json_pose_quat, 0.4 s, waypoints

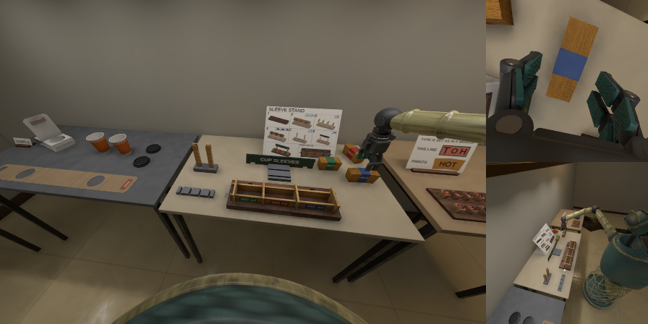R 781 -540 921, 2 -14 -99, -100 -5 -1, 74. Base. Camera 135 7 1444, 75 7 -66, 9 -100 0
{"arm": {"position": [0.781, -0.540, 0.921], "rotation": [0.044, 0.722, -0.689, 0.055], "gripper": 0.074}, "base": [0.000, 0.000, 0.000]}

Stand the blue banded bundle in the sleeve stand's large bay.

{"arm": {"position": [0.786, -0.555, 0.909], "rotation": [0.048, 0.708, -0.702, 0.055]}}
